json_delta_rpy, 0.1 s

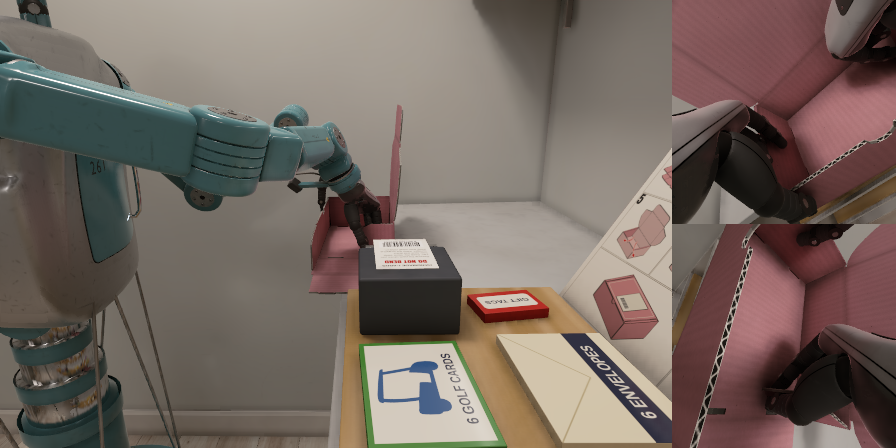R 597 6 834, 10 -35 -93, 73 67 -17, 0, tips 14 34 124, 18 44 121, 6 45 63. L 572 189 875, 0 9 -100, -99 12 1, 43, tips 15 -6 124, 16 -85 126, 7 -44 73. Base. Camera 418 -763 1118, 14 95 -28, 99 -16 -4

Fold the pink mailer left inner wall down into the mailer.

{"left": {"position": {"x": -0.6, "y": -0.4, "z": 3.4}, "rotation": {"roll": 3.1, "pitch": 0.1, "yaw": 0.0}, "grip": 0.43}}
